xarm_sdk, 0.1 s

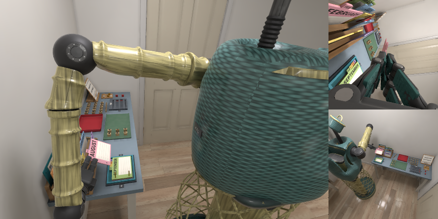R 597 -154 997, -12 -98 -13, -49 -6 87, 3. Base. Camera 441 429 1596, -23 -84 -50, -97 21 8
arm.set_servo_cartesian([597.3, -153.5, 997.3, 98.4, -28.4, -10.8])
arm.set_gripper_position(21)
base.move(0.0, 0.0, 0.0)

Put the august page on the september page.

arm.set_servo_cartesian([577.6, -161.8, 975.7, 96.2, -13.8, -9.9])
arm.set_gripper_position(0)
base.move(0.1, 0.0, 0.0)
